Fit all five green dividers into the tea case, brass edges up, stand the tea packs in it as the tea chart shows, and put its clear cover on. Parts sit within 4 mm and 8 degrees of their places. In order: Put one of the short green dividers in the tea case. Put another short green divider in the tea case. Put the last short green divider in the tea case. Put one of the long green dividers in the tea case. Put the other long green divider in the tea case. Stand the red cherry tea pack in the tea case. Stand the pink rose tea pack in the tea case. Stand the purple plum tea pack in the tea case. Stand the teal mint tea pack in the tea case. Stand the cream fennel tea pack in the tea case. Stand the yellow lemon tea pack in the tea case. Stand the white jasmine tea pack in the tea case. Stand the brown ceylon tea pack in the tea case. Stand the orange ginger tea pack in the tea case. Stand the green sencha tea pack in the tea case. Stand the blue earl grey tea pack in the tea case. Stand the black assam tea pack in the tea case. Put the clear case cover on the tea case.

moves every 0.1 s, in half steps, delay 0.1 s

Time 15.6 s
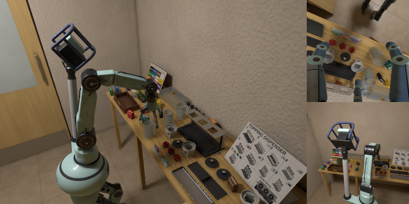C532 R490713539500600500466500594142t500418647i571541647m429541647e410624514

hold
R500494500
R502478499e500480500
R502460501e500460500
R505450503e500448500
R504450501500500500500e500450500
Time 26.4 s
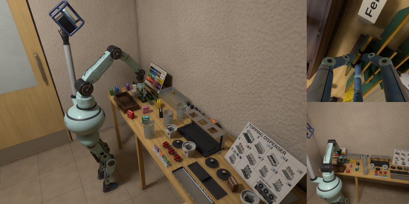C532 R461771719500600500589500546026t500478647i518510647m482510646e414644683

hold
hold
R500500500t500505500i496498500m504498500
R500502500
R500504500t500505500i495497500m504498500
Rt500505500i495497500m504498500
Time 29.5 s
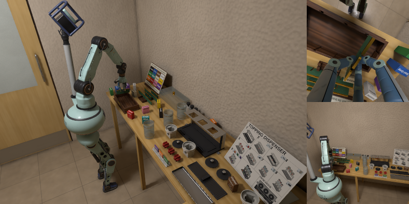C532 R414756722494600493458504591002t500488647i506505645m495504646e388623683

hold
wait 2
R500500500
hold
hold
R501512502497498505500
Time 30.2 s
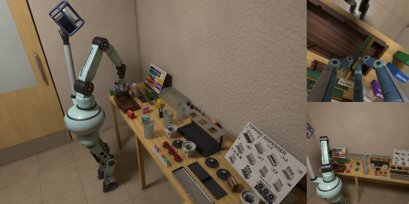C532 R413757722495600493455504589002t500488647i506505645m495504646e388624684

R501522504496498509500t500516491m515489489
R501524504
R500522500
R502514499
R504510501t500516492m517489488
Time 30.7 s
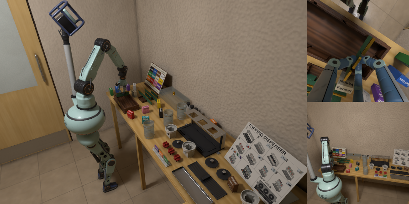C532 R413762722490599491454503589002t500488646i506505645m495504646e392628687

R502512501503500497500
R498516501503500495500
R498526499504500491500
R498536499506500490500
R496540499504500493500
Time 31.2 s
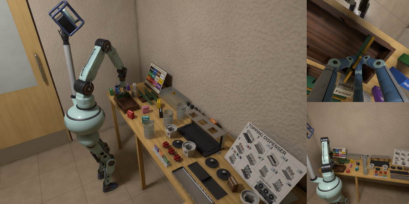C532 R413767722495600494455503589002t500488647i506505645m495505646e392630689

R498536499503500495500
R498522499
hold
R500504500
hold
